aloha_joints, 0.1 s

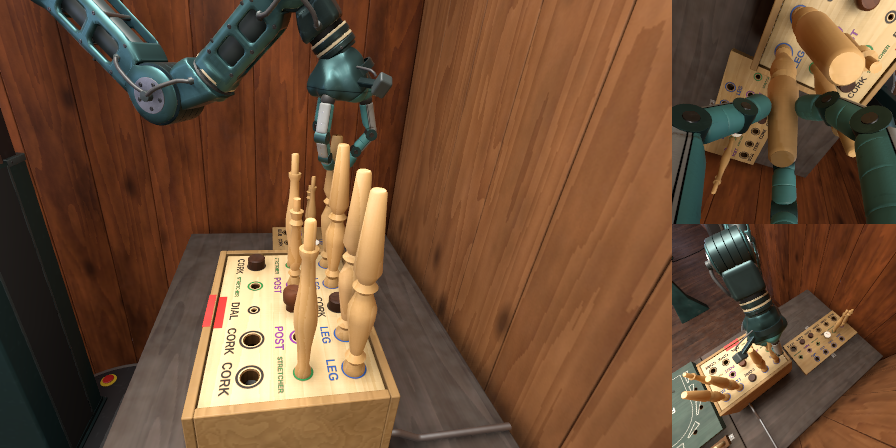R joints 22 40 94 12 -96 166, 575 -180 407, 0 0 -100, -100 6 0, 21, tips 0 -20 152, 16 9 152, -16 9 152. Torso joints 826. Base. Camera 486 -723 557, 16 88 -44, 99 -14 8
[0.392, 0.705, 1.641, 0.213, -1.673, 2.903, 0.14, 0.000, -0.020, 0.152, 0.016, 0.009, 0.152, -0.016, 0.009, 0.152, 0.826, 0.000, 0.000, 0.000]

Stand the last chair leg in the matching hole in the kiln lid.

[0.392, 0.705, 1.640, 0.213, -1.672, 2.903, 0.17, 0.000, -0.023, 0.152, 0.019, 0.011, 0.152, -0.018, 0.010, 0.152, 0.826, 0.000, 0.000, 0.000]
